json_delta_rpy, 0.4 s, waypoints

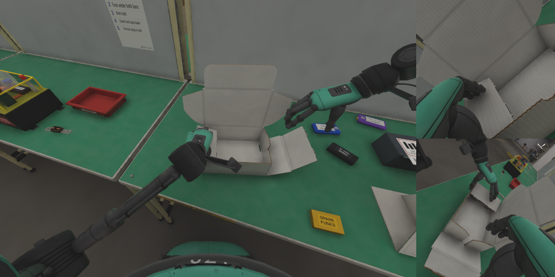R 442 -302 185, 1 5 -100, 12 99 5, 96, tips 15 -12 123, 21 105 124, 4 105 125, -13 106 122, -28 103 103. L 430 6 77, 24 -2 -97, -95 17 -24, 96, tips 16 9 123, 21 -104 125, 4 -106 125, -13 -106 122, -28 -104 102. Base. Head 0 46. Camera 114 -1 528, 63 0 -77, 0 -100 0

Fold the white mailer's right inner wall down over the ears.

{"right": {"position": {"x": -5.4, "y": -17.3, "z": -10.5}, "rotation": {"roll": -0.4, "pitch": 0.2, "yaw": -3.5}, "grip": 0.88, "thumb": {"thumb_x": 0.1, "thumb_y": 9.8, "thumb_z": 2.3}, "index": {"index_x": 0.0, "index_y": -6.1, "index_z": 1.8}, "middle": {"middle_x": 0.0, "middle_y": -2.6, "middle_z": 0.0}, "ring": {"ring_x": 0.0, "ring_y": -4.3, "ring_z": -0.5}, "little": {"little_x": 0.0, "little_y": -3.1, "little_z": 1.6}}, "left": {"position": {"x": 1.5, "y": 5.6, "z": -15.4}, "rotation": {"roll": 0.5, "pitch": 3.5, "yaw": 1.1}, "grip": 0.88, "thumb": {"thumb_x": -1.0, "thumb_y": -1.0, "thumb_z": 0.0}, "index": {"index_x": 0.0, "index_y": -1.6, "index_z": -0.2}, "middle": {"middle_x": -3.2, "middle_y": 11.2, "middle_z": 3.0}, "ring": {"ring_x": -0.8, "ring_y": 1.3, "ring_z": 0.5}, "little": {"little_x": 0.6, "little_y": -0.3, "little_z": -0.5}}, "base": {"forward": 0.0, "left": -0.1, "turn_left": 0.0}, "head": {"pan": 0.1, "tilt": 0.0}}
